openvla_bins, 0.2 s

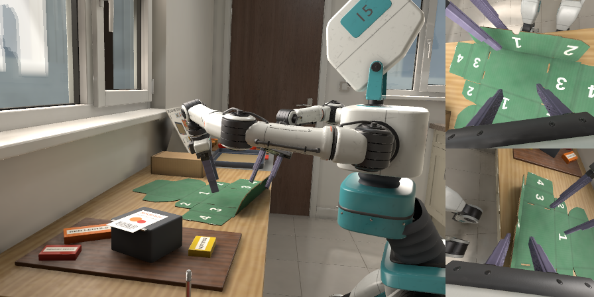R 130 117 1329, -40 89 -23, -89 -32 32, 48. L -28 115 1288, 25 91 32, 2 33 -94, 88. Base. Camera 1163, 3 -99 -16

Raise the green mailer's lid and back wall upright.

137 128 139 85 113 142 95 107 122 115 144 94 100 102 128 128 128
